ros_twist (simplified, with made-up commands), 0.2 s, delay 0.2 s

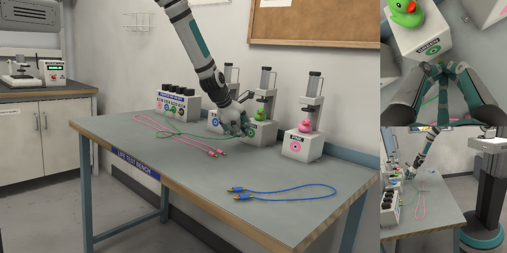R 705 -402 64, 57 -26 -78, -81 0 -59, 9, tips 0 -11 146, 11 -3 145, 9 10 146, -9 10 146, -10 -3 145. Base. Camera -247 -849 358, 78 57 -27, 60 -79 7

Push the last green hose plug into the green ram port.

twist: {linear: {x: 0.034, y: -0.005, z: -0.003}, angular: {x: -0.02, y: -0.08, z: 0.00}}
gripper: {position: 0.000}
thumb: {thumb_x: 0.000, thumb_y: 0.000, thumb_z: 0.000}
index: {index_x: 0.000, index_y: 0.000, index_z: 0.000}
middle: {middle_x: 0.000, middle_y: 0.000, middle_z: 0.000}
ring: {ring_x: 0.000, ring_y: 0.000, ring_z: 0.000}
little: {little_x: 0.000, little_y: 0.000, little_z: 0.000}
cmd_vel: {linear: {x: 0.000, y: 0.000}, angular: {z: 0.00}}
